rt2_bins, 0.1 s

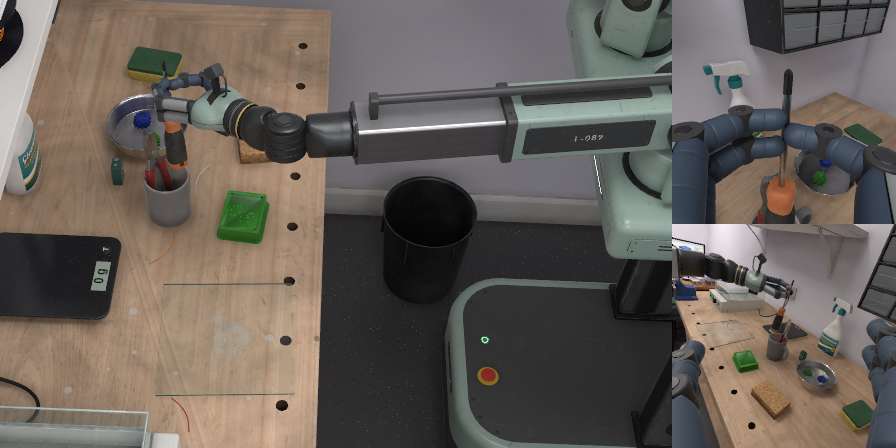R 586 -208 338, 61 79 -7, 78 -58 25, 126, tips 0 -75 146, 12 74 147, -12 74 147. L 862 108 284, 81 -57 -15, -59 -81 -9, 0, tips 0 9 128, 12 -7 130, -12 -7 130. Camera 622 1376 1474, -2 -64 -77, -100 -2 5

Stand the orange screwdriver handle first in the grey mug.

0 128 128 128 128 128 128 0 128 128 128 128 128 128 128 128 128 129 132 127 120 124 132 255 128 128 128 128 128 128 128 128 128
